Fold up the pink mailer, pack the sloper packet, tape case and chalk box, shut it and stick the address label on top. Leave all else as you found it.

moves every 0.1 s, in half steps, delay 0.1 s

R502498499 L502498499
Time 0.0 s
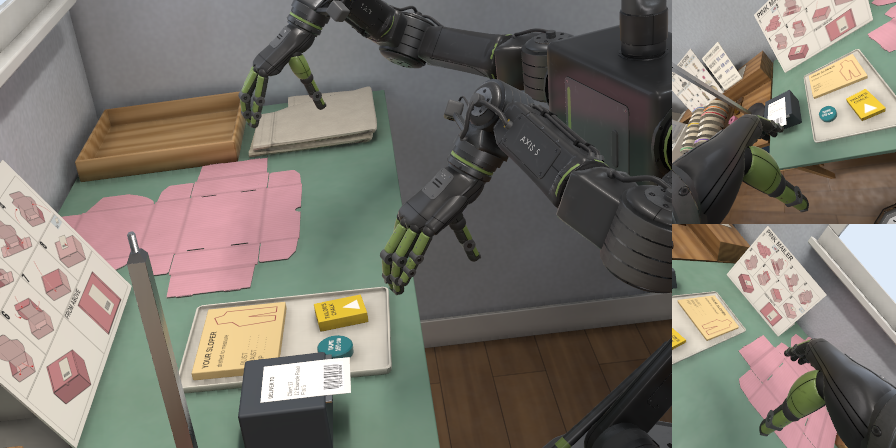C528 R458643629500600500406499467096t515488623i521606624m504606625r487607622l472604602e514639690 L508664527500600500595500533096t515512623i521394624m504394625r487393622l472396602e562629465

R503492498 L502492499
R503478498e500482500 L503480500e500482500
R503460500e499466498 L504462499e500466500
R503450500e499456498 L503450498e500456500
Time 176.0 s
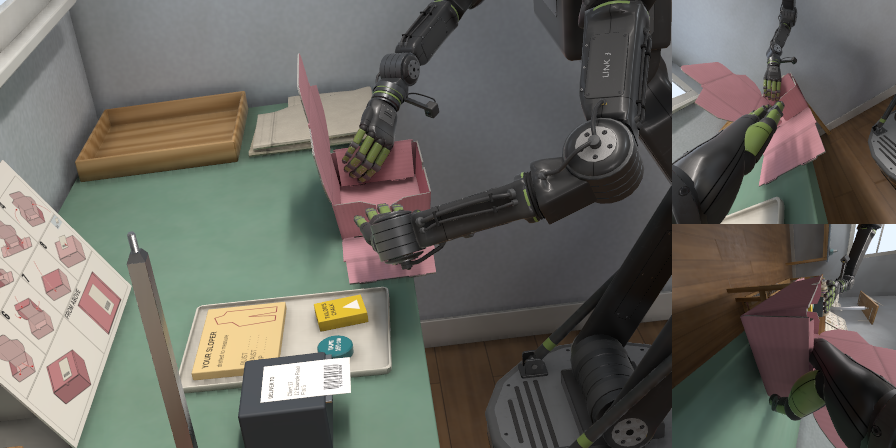C528 R481698686430571489516500401040t515521624i521578624m504573625r487573622l472575609e553637771 L496698593496591540508541409029t555396574i527356597m504347602r483355598l460377585e567641541

Ri501494500
hold
hold
Ri500498500
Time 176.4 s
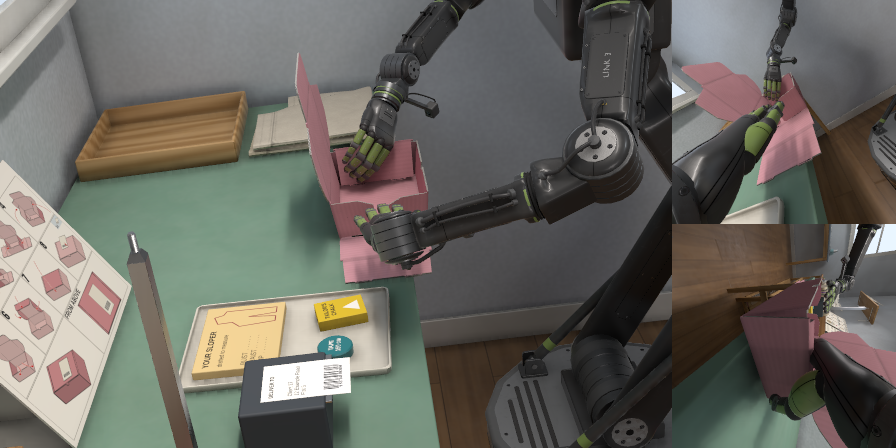C528 R481698686430571489516500401036t515521624i521572625m504572625r487573622l472575609e553637771 L496698593496591540508541409029t555396574i527356597m504347602r483355598l460377585e567641541

Rt500505500i500499500m500496500r500495500l500496500 L500494523503504498500
R501498502500504500500 L496490561508512491500
R501498502500506500500i499500500m500496500r500495500l500496500 L493488590513520488500
R502498503t500504500m500496500r500495500l500495500 L490488600515522486500
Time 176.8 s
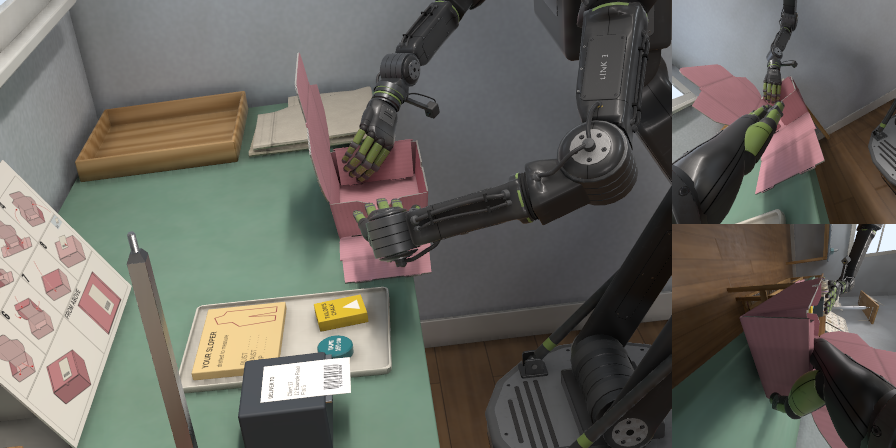C528 R481698686430571490515500401031t515524624i521571626m504569625r487569622l472572609e553637770 L496697599500590543506543410029t555396574i527356597m504347602r483355598l460377585e564643544

R501498504t500504500m500496500r500495500l500495500 L493498590516522485500
R501498504t500504500m500496500r500495500l500495500 L497516572517522482500
R501496502t500499500m500495500r500495500l500494500 L501522547514516485500
R503494500t501515496i500491498m500497499r500499500l500498500 L501512522506508491500
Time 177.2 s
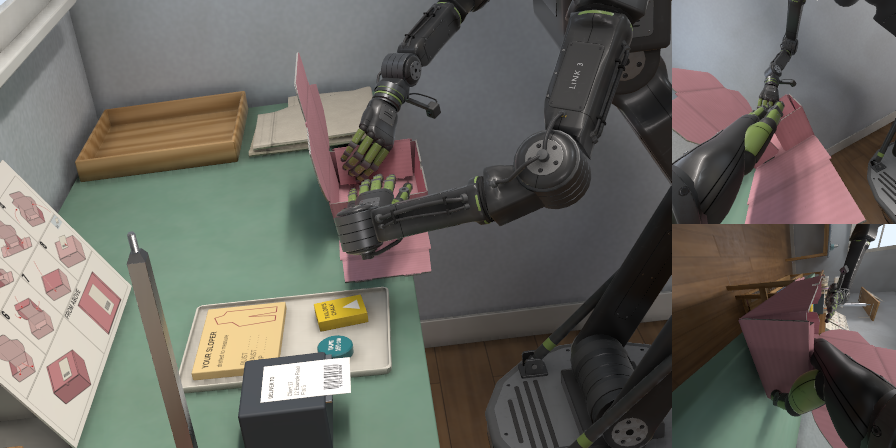C528 R481699687430571491513500401026t515527624i520572626m504566625r487563622l472567609e554638770 L495697618518583552496553416029t555396574i527356597m504347602r483355598l460377585e552650557

Rt503531487i500482495m501493496r500501500
R502492499t506543478i500476492m501490495 L502498499500500500500
Rt505534481i500481493m500489495 L502498499
Rt505523489i499485495m500489496r500498500l500498500
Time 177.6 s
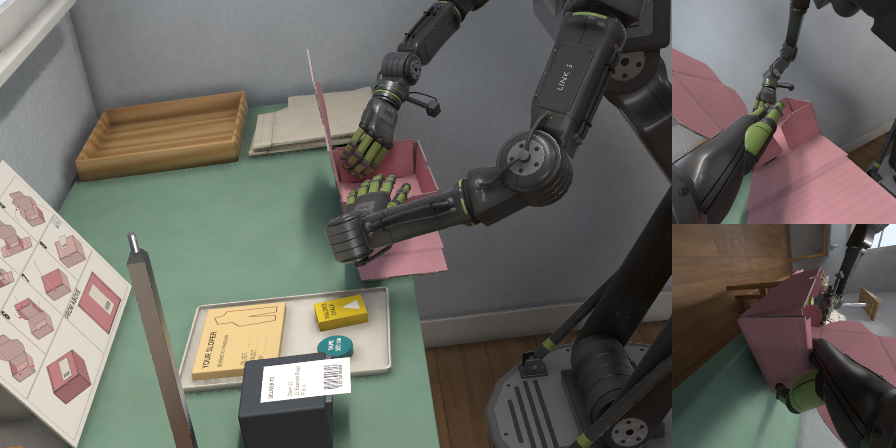C528 R481698687430571491513500401008t514540621i521563624m505562623r487563622l472564610e554638771 L495699621524581553495556417029t555396574i527356597m504347602r483355598l460377585e548651561

Rt504516494i499489497m500490497
hold
Rt505522490i499487496m500490497
Rt506527486i499485494m500489495
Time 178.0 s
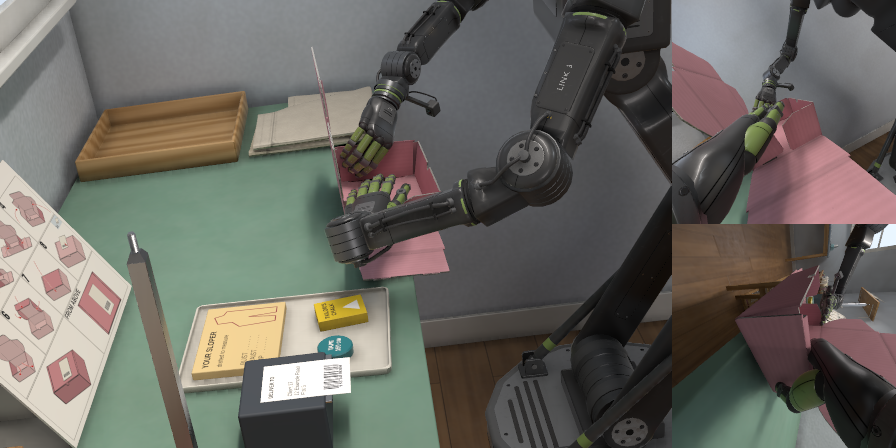C528 R481698687430571491514500401006t514540622i521562624m504561624r487561622l472563609e554638771 L495699621524581553495556417029t555396574i527356597m504347602r483355598l460377585e548651561

Rt506530483i499483493m501488495
hold
R504496499t507531483i499482493m501485494r500496500l500497500 Le496494495
R506496501t506528485i499483493m500486494 L503498498
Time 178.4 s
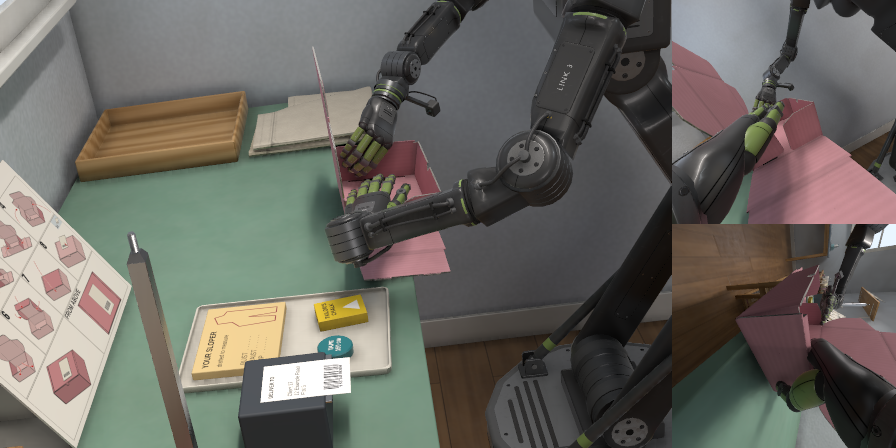C528 R481698687430571491513500401003t514542621i521560624m505560624r487561622l472563609e554638771 L495699621524581553495556417029t555396574i527356597m504347602r483355598l460377585e548651561

Rt505521490i500487495m500488495r501494498
R503496500t506526487i500485495m500487495r501493497
Rt507530484i500483493m500487494
Rt507532481i499482492m500486493
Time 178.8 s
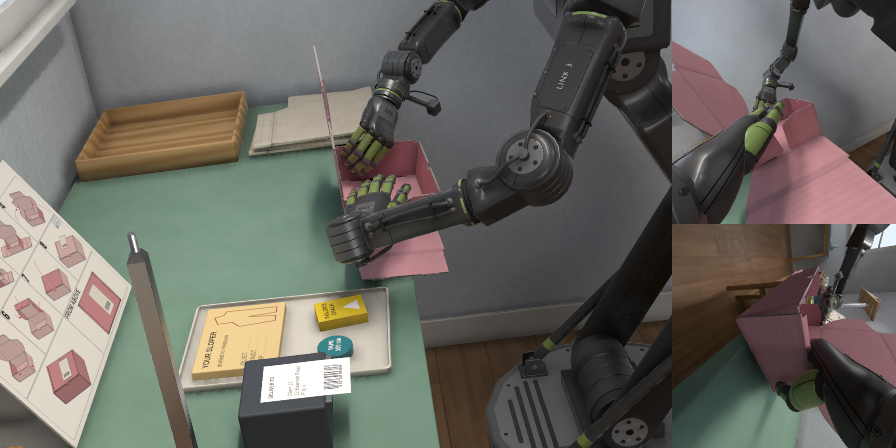C528 R481697687430571491514500401003t514541622i521559624m504559624r488559622l472560609e555638771 L495699621524581553495556417029t555396574i527356597m504347602r483355598l460377585e548650560

Rt508535481i499481492m501485493l500498500
R502500499
R502508499t508534481i501481492
R502512499
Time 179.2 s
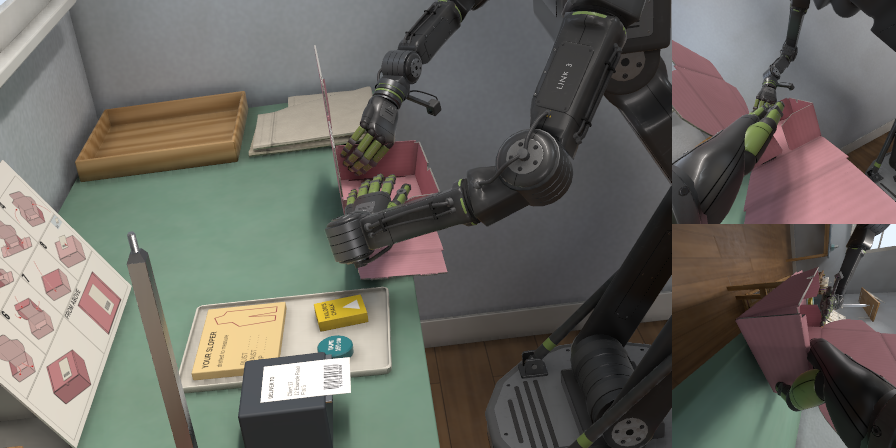C528 R481697687430571491514501401003t514541622i517559624m503558624r487558622l472559610e555638771 L495699621524581554495556417029t555396574i527356597m504347602r483355598l460377585e548650560

R503514500
R506514501t508535480l501497499
hold
hold
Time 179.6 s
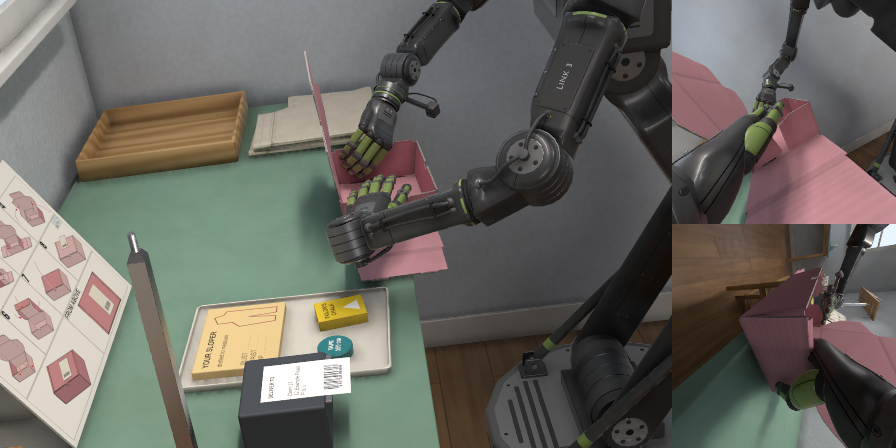C528 R481699687430571491513500401003t515540622i521558624m503558625r487558621l472558610e554638770 L495699621524581553495556417029t555396574i527356597m504347602r483355598l460377585e548650560

L522504499500492500500
L540508497500486500500
L535512496501488502500
L514514499
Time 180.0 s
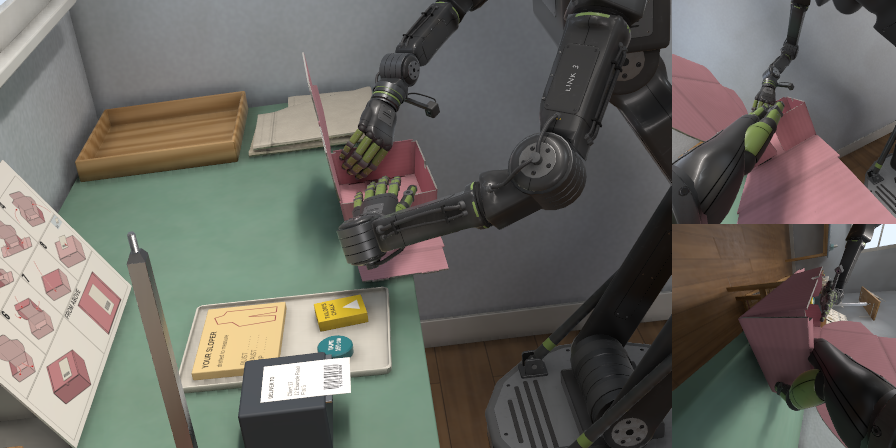C528 R481699687431572491514500401003t515540622i521558624m503558625r487558621l472557609e553638770 L499700620521581554500556417029t555396574i527356597m504347602r483355598l460377585e554651557

L506512501
L508510501l501502502
L511508502
L513506500
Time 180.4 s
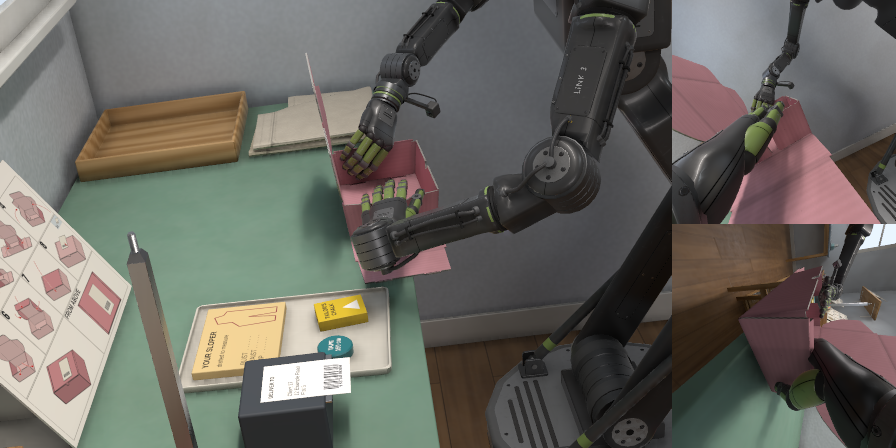C528 R481699687431572491513500401003t515540623i522558624m503558625r487558621l472557609e553638770 L501702620519581556501557418029t555396574i527356597m504347602r483355598l460375582e557652556

hold
Rt508535480m502484492 L506500501l500502503
L504490502
L504480502497500500500l500503504
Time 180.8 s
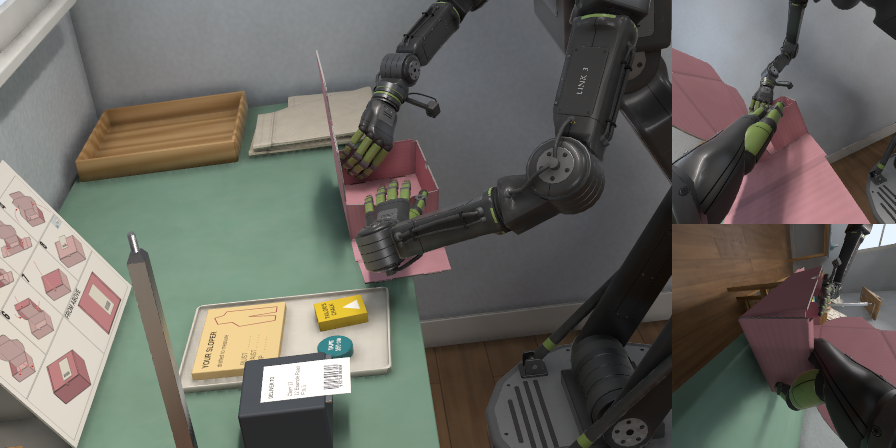C528 R481699687431572491513500401003t515540623i522558624m504558625r487558621l472557609e554638770 L502703620519581556501557418029t555396574i527356597m504347602r483355598l460376583e558652556

L510480500497500510500l501503504
L516490498497502522500l500501501
L513504498498502527500l500499499
L504514499498500527500
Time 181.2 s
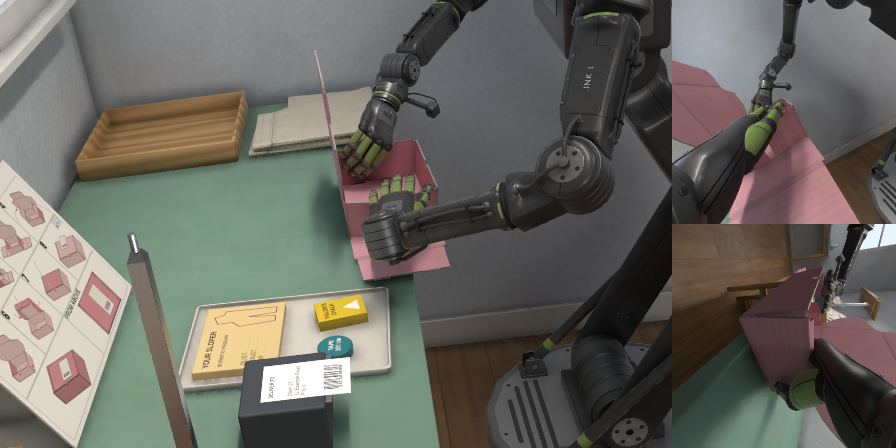C528 R481699687431572491514500401003t516540623i522558624m505558625r488558621l473557609e554638770 L504700620513583554497555417029t555396574i527356597m504347602r483355598l460379587e561651552

L501514502500500517500
L501512502
L497508502
L494504502
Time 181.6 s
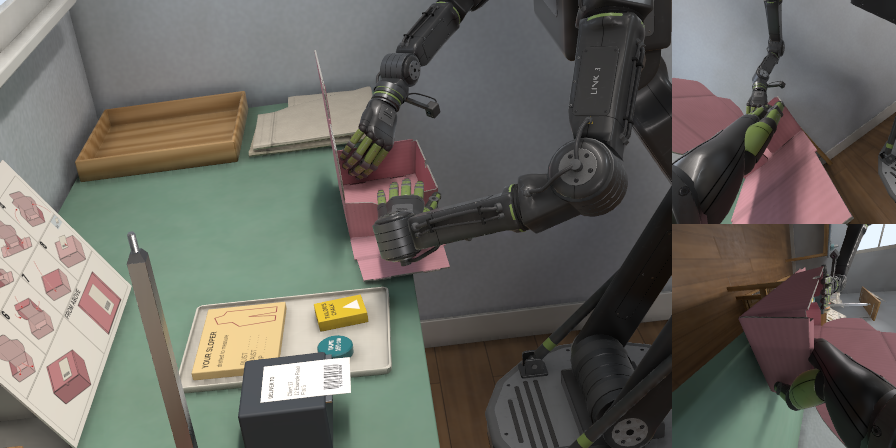C528 R481699687431572491514500401003t516540623i522558624m505558625r488558621l473557609e554638770 L504703620502584554490554417030t555396574i527356597m504347602r483355598l460377586e564652552

L491502504
L491504504
hold
hold
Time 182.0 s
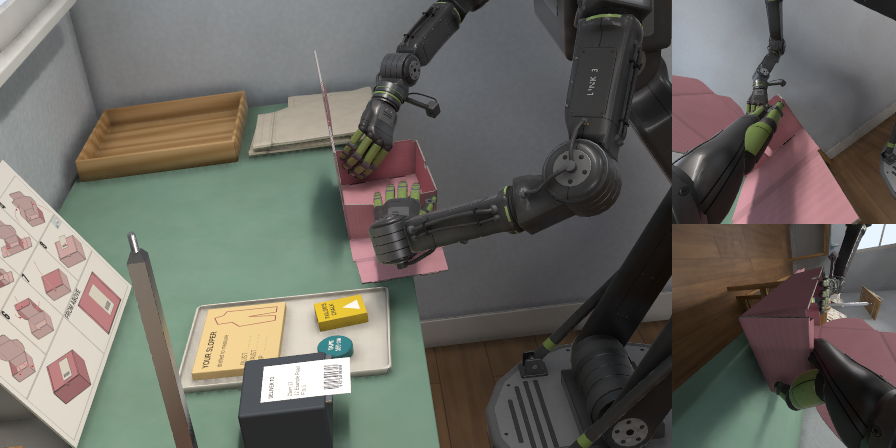C528 R481699687431572491513500401003t516540623i522558624m505557625r488558621l473557609e554638770 L502704621502584554490554417030t555396574i527356596m504347602r483355598l460377586e563653554

Li499502502
Li499502503
Rt507534480i498483492m499484491r501494497
Li499503503
hold
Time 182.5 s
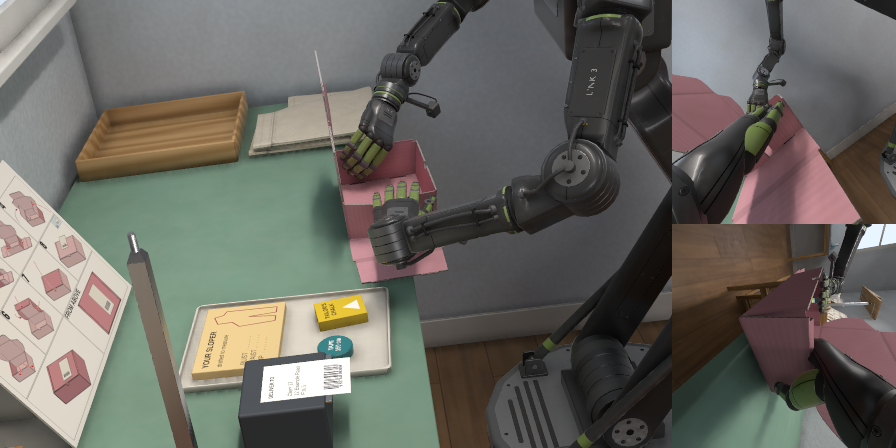C528 R481699687431572491513500401002t515540623i520558624m501557625r488557621l472557609e554638770 L502704621502584555490554417030t555396574i527355595m504347602r483355598l460377586e562653554

R504512502 L498502501
R504516502 L494502499497502500500i499502502
R504522502 Li499503503
R505530504 L497502500
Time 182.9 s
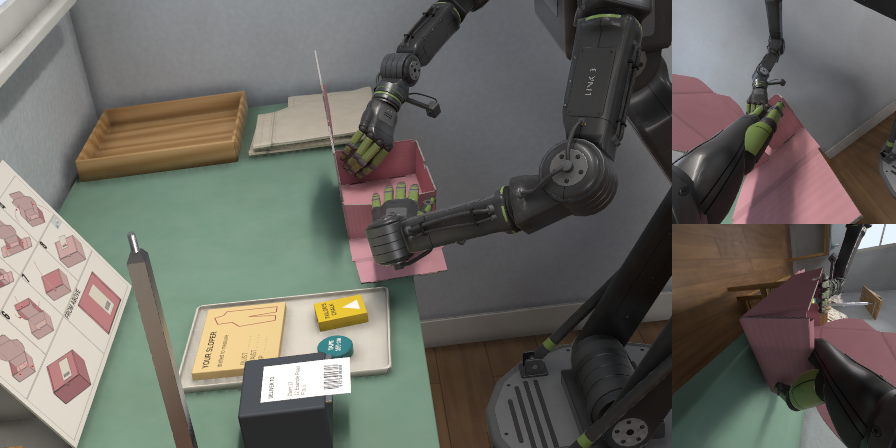C528 R481699687431572491513500401002t515539623i519557624m500556624r488557621l472557609e554638770 L501704621503584554489554416029t555396574i527357596m504347602r483355598l460377586e562653554

R505534504t506538477i500482492m504490495r501496499 L500502500500500500500i499503504
Li499503504
R505534504
Li499502502
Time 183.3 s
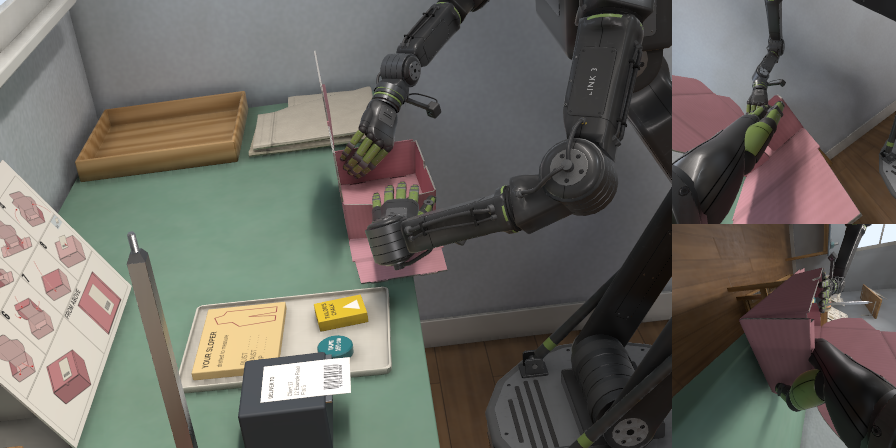C528 R481699687432573491512500401003t513539623i516557623m502557624r488557621l472557609e553638770 L502704621503584554489554417029t555396574i526357597m504347602r483355598l460377586e561653555

Li500501502
hold
hold
Li501501502
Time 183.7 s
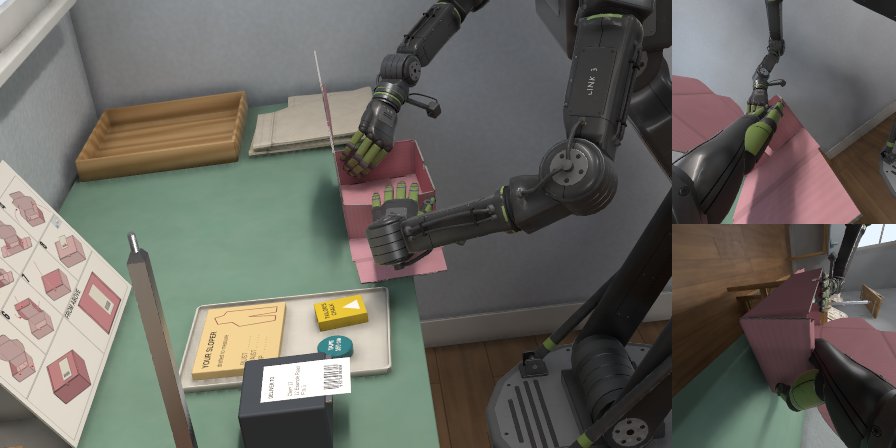C528 R481699687432573492512500401003t513539622i516557623m503557624r488557621l472557609e553638770 L502704621503584554489554417030t555396574i526355595m504347602r483355598l460377586e561653555

L498504501499500498500
L503506500498500491500i501503503
L506506501498500484500i500504504
L504506502499500488500
Li501504504
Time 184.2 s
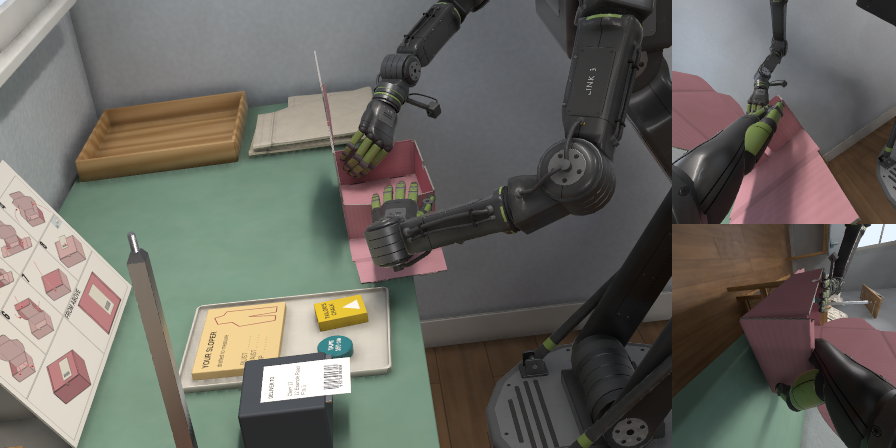C528 R481699687432573492512500401003t513539622i516557623m503557624r488557621l472557609e553638770 L502704620508583555492555417030t555396574i526356596m504347602r483355598l460377586e560653555

Li501502502
Li501503503
Rt508537478i504483492m502489495 Li502502501
R504522502t506531484i504487495m502491496r500496499 Li502502501
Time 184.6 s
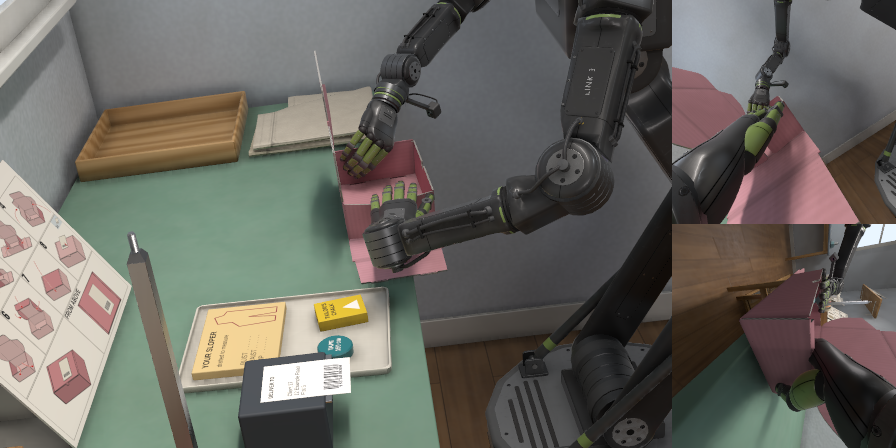C528 R481699687432573492512500401003t513539622i516557623m503557624r488557621l472557609e553638770 L502704621509583555493556417029t555396574i526357598m504347602r483355598l460377586e560653555

R505508504t505525489i502490496m502493497r500497499l501499500 Li502502500
R505504504t504520491i499492497m501494497 Li502501500
Rt503517493i499493497m501495497r500497499l500499500 Li501501499l500499499
R504510502t502515495i500494498m500495498r500498499 Li501501498l499499499
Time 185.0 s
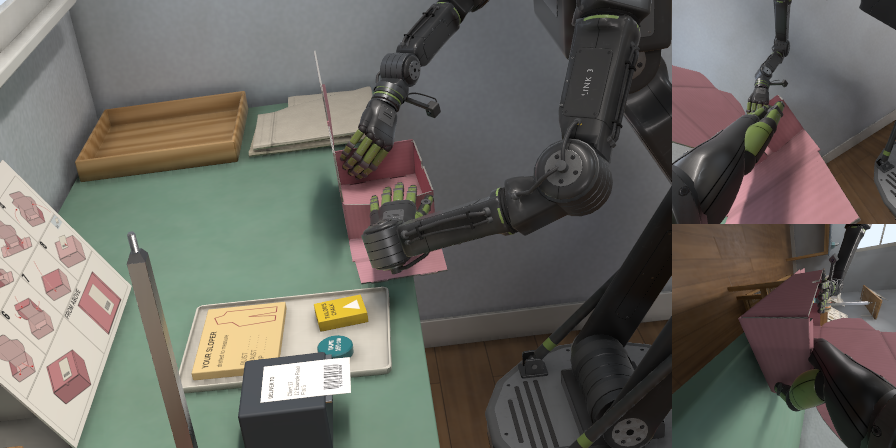C528 R481699687431572491513500401003t515539623i521558624m504558625r488557622l473557609e554638770 L502705621509583555493556417029t555396574i527358598m504347602r483355598l461376585e560653555

R504516502t501514495i500495498 Li500499498
R505524504t501513496m500496499 Li499498499l499501501
R505532504i500496499l500500499 Li499498500
R505534504t502512496i500497499
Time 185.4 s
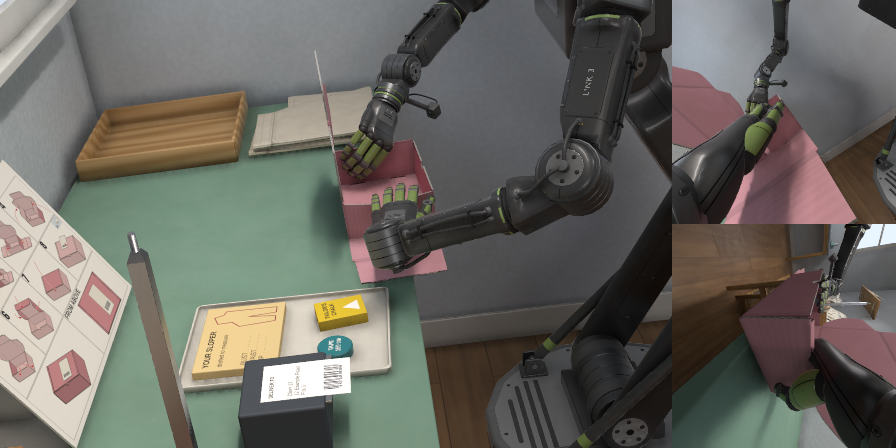C528 R481699687431571491513500401004t515538623i521558624m504557625r488557621l472557609e554639770 L503705621509583555493555417029t555396574i528357596m504347602r483355598l460375583e560653555

hold
R506532505r500499500 Ll500501501
Rt503512496l500501500
Ll501502501
Li499500501l501503502
hold
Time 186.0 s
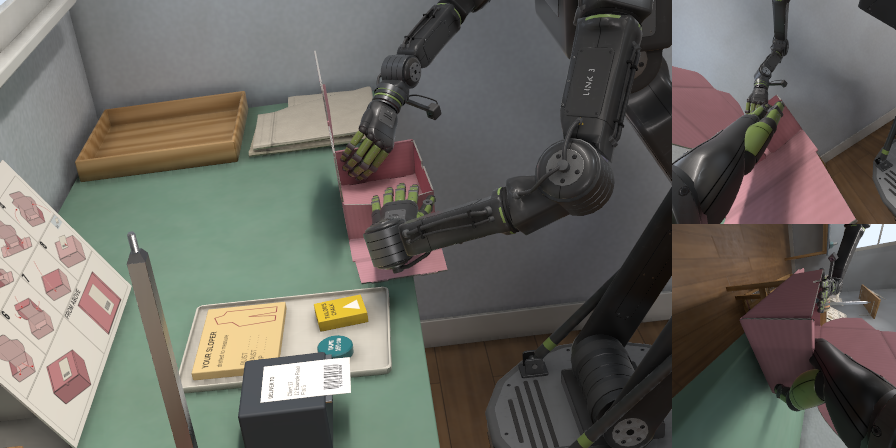C528 R481700686431572491512499401005t513537623i521558624m504557625r487557621l473558609e553639770 L503705621509583554493555417029t555396574i527356596m504347602r483355598l460377584e560653555

R504520505 L498488501l500500501
R504504502 L497472500i500501501l500498499e501486484
R504500502 L490468477497492502500e510478470
R504500502m500497498r500498499 L479472446494478505500i501499498
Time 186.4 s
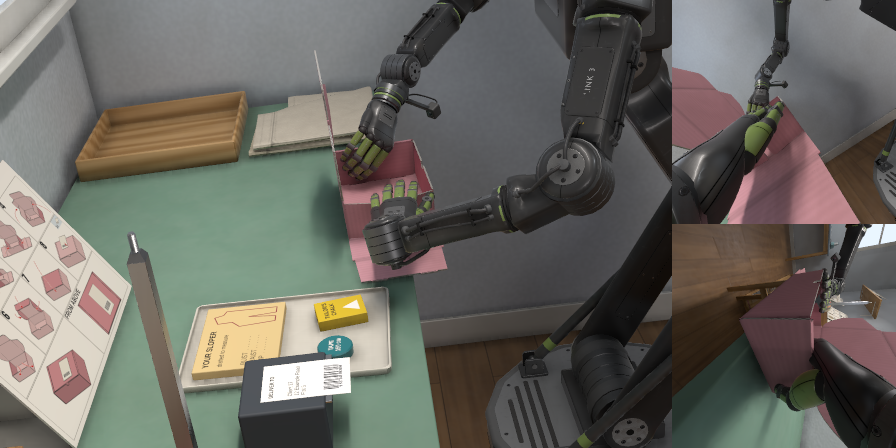C528 R481699687431572491513500401005t514538623i521558624m504557625r487557622l473558609e553638770 L503702621509583554493555417030t555396574i526356597m504347602r483355598l460378586e560652554

R504500505499502506500t502511496 L478478424491472504500i500499498
R504500505500506503500m500496498 L478482418489476506500i500499498
R503502508500508503500 L487490417485484504500i500498497
R502502509500508503500 L494500416481492502500
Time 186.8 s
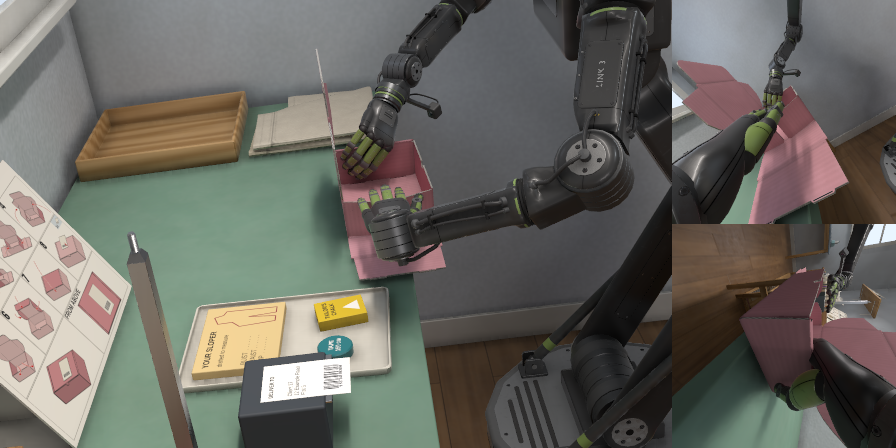C528 R481699687430571493511500401005t514538623i521559624m504558625r487557622l473558609e555640770 L497698606498587549506550413028t555396574i526359600m504347602r483355598l460377585e566646545

R502502509500506503500 L501504439484498499500i501497497
L502502476
Li500497497
Rt501510497l500501500 L501498502i500498497
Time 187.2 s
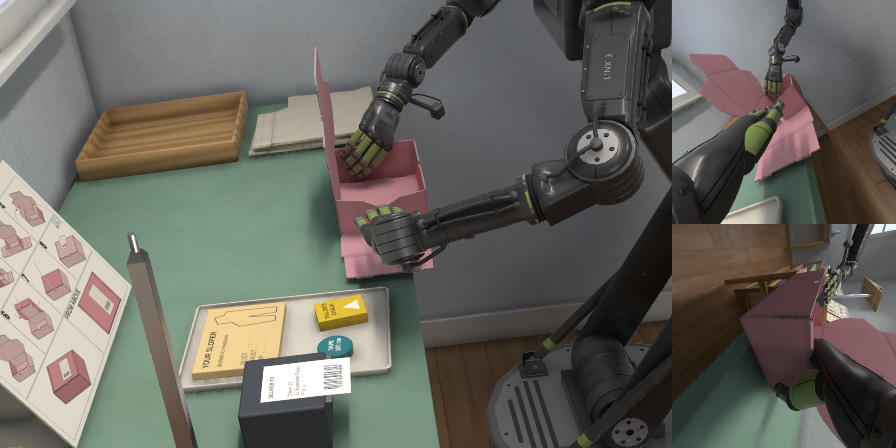C528 R481699688430571496506500400005t515538623i521559624m504558625r487557621l473558609e558642770 L496699593496591541509541409029t555396574i527357598m504347602r483355598l460377585e568642541

Rt500509497
Rt500504499i500498500m500498500r500499500
R501502502t500499500i500501500m500501500r500501500 Li500499498
Rt500498500i500503500m500503500r500503500l500502500 Li500499498
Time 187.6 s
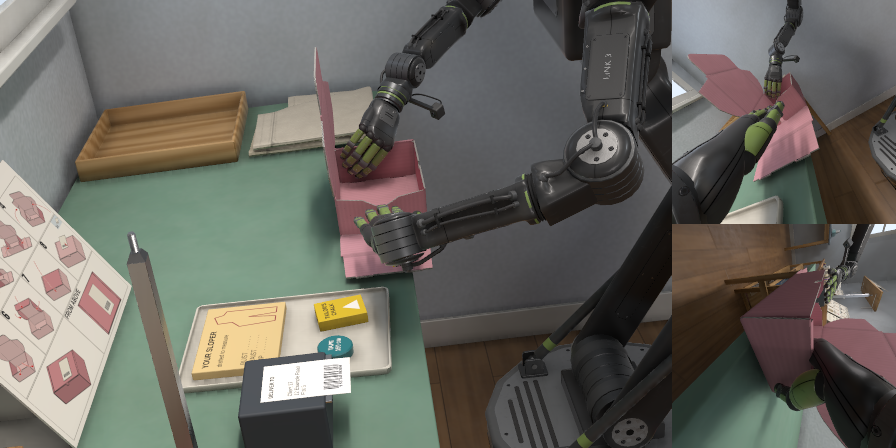C528 R481699688430571496506500400005t514538623i521559624m504558625r487557622l473559609e558642770 L496699593496591541509541409029t555396574i527357598m504347602r483355598l460377585e567642541

Rt500496500i500505500m500505500r500505500l500504500 Li500499498
Rt500485500i500513501m500514500r500513500l499510501
Rt500473500i500525501m500519500r500525500l498522502
Rt501466501i500532501m500530500r500532500l500530499
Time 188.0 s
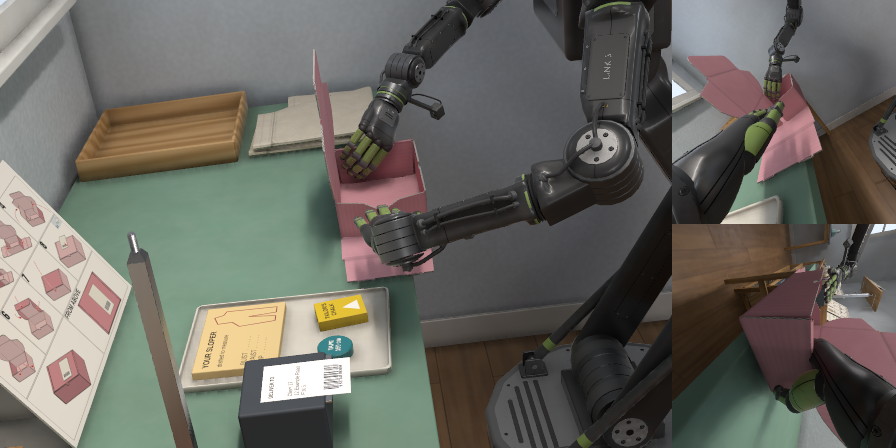C528 R481699688430571496506500400017t514532624i521565625m504564626r487563622l472563609e558642770 L496699593496591541509541409028t555396574i526359600m504347602r483355598l460377585e567642541

Ri500522500l498525497
Rm500515499l501514496
hold
hold
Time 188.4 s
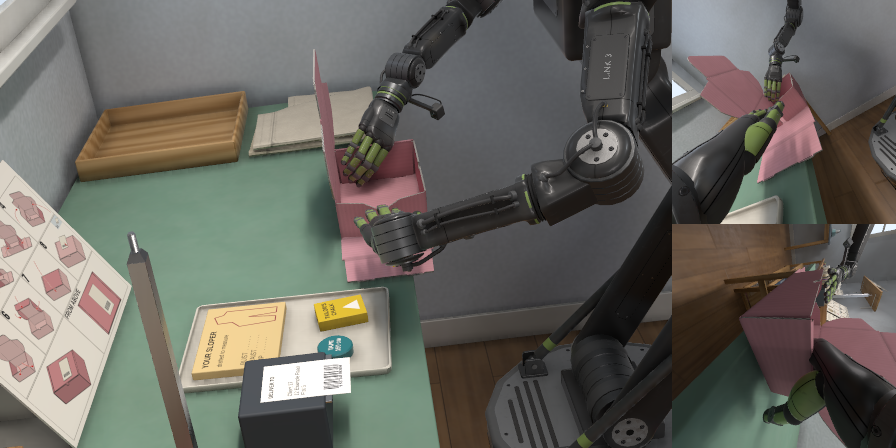C528 R481699688430571496506500400080t515499625i521595626m504593626r487595622l471594607e558642770 L496699593496591541509541409028t555396574i526359600m504347602r483355598l460377585e567642541

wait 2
Rl500501500
R502492503
R502476503
R510450503498504501500
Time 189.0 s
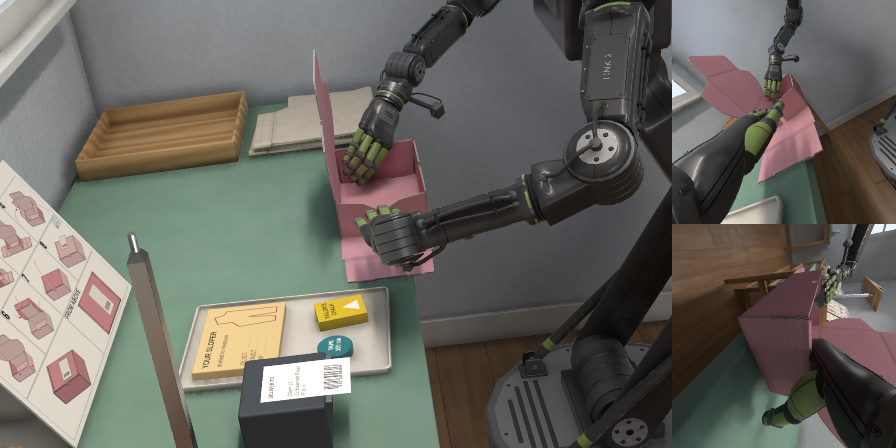C528 R481698689430571496506500400082t515498625i521595626m504595625r487595622l472595607e558642770 L496699593496591541509541409028t555396574i526359600m504347602r483355598l460377585e567642542

R520430503498508501500 L503498500498500501500
R528422501501508494500 L530500493493496500500e524482479
R535422496501504484500 L564506482486488498500e556460458
R525442473501504474500e471494492 L583510474483484498500
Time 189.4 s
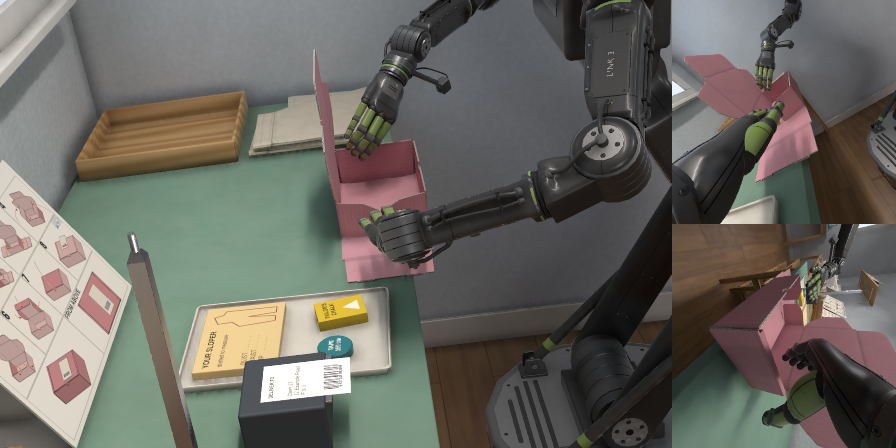C528 R485684689432573499502500400082t515498625i521595626m504595625r487595622l472595607e561639773 L500699592495593537511537408028t555396574i526359600m504347602r483355598l460377585e570641540

R509474446500504467500e445522457 L588510474483484498500
R495506434500504467500 L586506475483486498500
R488530441500504470500 L587502476483486498500
R487558452500502477500 L588498481482486496500
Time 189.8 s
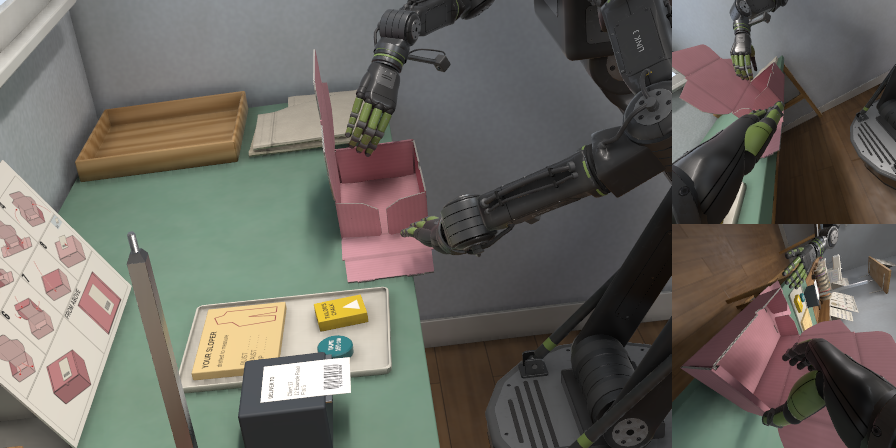C528 R487681678450586501499500400082t515498625i521595626m504595625r487595622l472595607e551641766 L519702586494597524523525406028t555396574i526359600m504347602r483355598l460377585e584627530

R485582464499500486500 L591496484484488495500
R491600482500500490500 L564496489488492497500
R502622499t518509504 L525500496
R497618510t524518508
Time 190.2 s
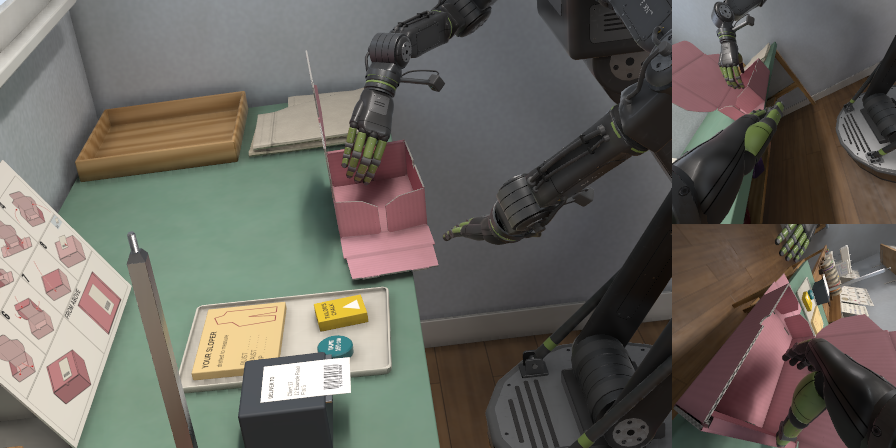C528 R486691670455589505497504400096t489482615i521595626m504595625r487595622l472595607e545647755 L536702581494599513532514406028t555396574i526359600m504347602r483355598l460377585e588607524

R487498502498498497500t534520514i500506500m500506500r500506500l500506497
Rt543521515i501507500 L485500504
R493464498t514502502
R511502504t500494499
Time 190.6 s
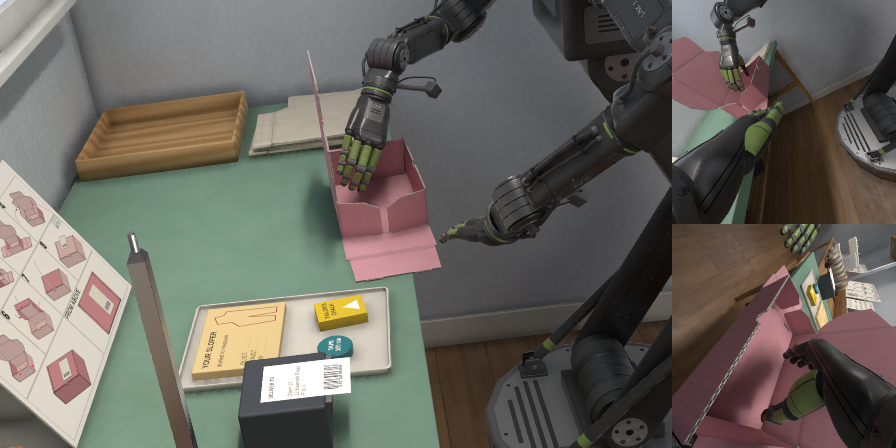C528 R483693670455589508496507400085t520501626i521601626m504600625r487601622l473599605e544649753 L533702582495599513532514406028t555396574i526359600m504347602r483355598l460377585e588607524

Rt494492498 L508496501
R504504502495496496500t494499498i500495500m500495500r500495500l500497501
R495528506491484492500
R491542512488480491500t499504500
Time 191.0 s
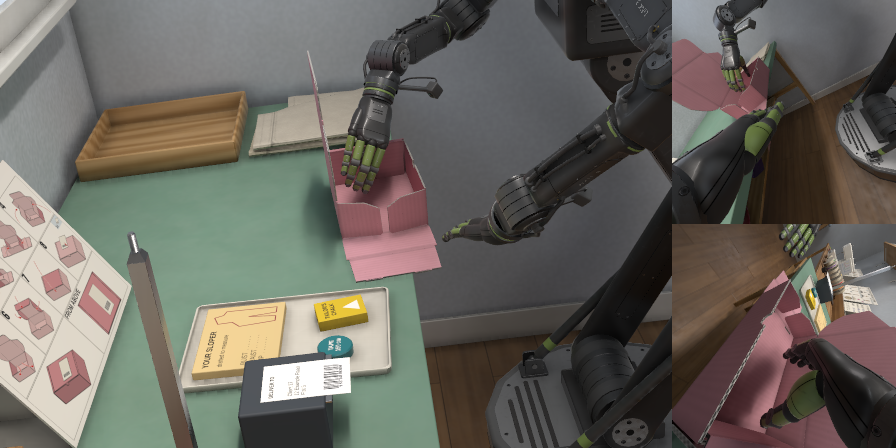C528 R484694670457590503499503400088t516496624i521598626m504598625r487599622l473596606e545648754 L534702582495599513532514406028t555396574i526359600m504347602r483355598l460377585e588607524

R493538510491488494500t499503501i500501500
R501528504t499501500i500499500
R504520499
R503514500
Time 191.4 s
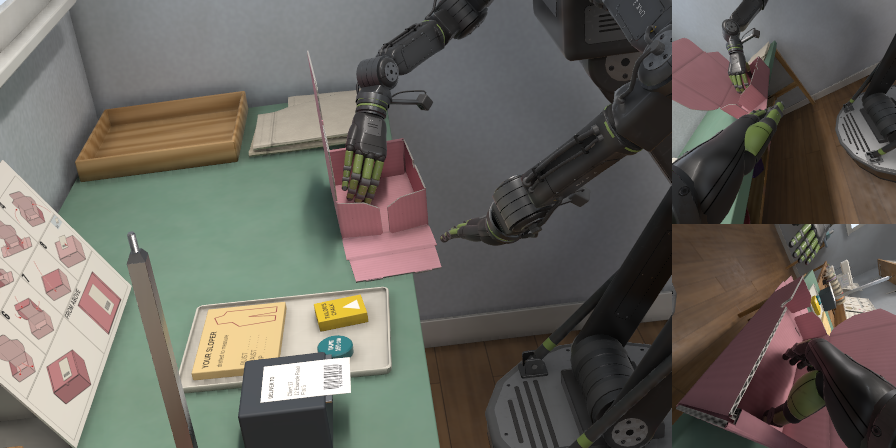C528 R483702671460592495507498400083t515499625i521597626m504596625r487596622l474593608e545648755 L534702582495599513532514406028t555396574i526359600m504347602r483355598l460377585e588607524

Rt500504500m500498500
Rt501511501i500496500m500497500
Rt501512502i501495501
Rt502508501
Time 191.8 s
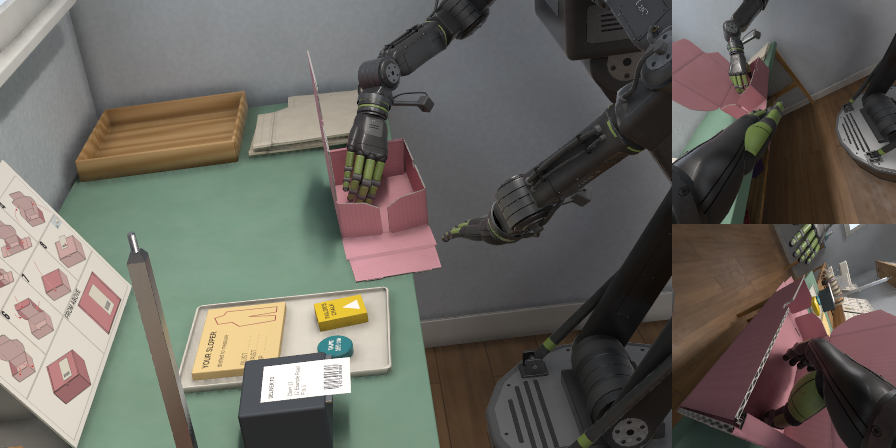C528 R483702671460591495507497400081t513499624i520596625m504594625r487596622l474593608e545648755 L534702582495599513532514406028t555396574i526359600m504347602r483355598l460377585e588607524

Rt502505501i501495501 Lt502501501i500498497
Lt521516507i499500500m500502502
Lt530547522i497504502m500506504r501503502l501500500
Lt515580536i496506503m500516506r503505503l504499500
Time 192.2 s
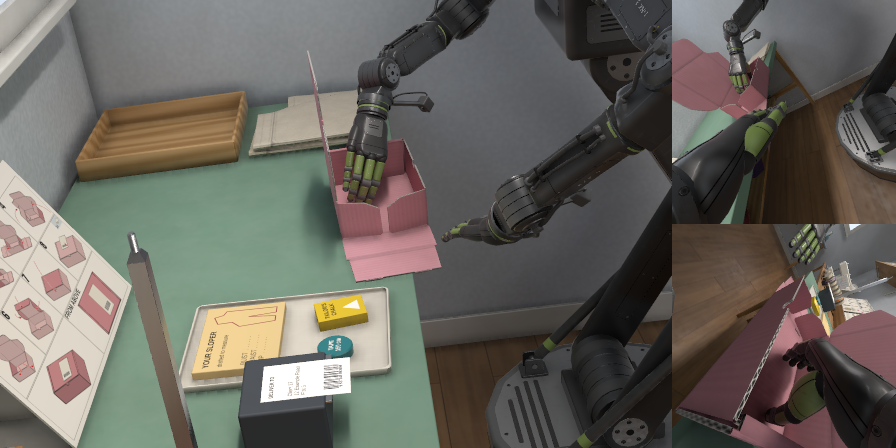C528 R483702671460591494507497400077t513502625i520595625m504593625r487596622l474593608e545648755 L534702582495599513532514406034t566403577i526360601m504348603r483355598l460377585e588607524

Lt475601535i496509505m500516504r504511505l507499499
Lt435597512i498507503m500515501r504510504l508498499
Lt442561499r502507503l505499499
Lt463533488i500502501r501503501
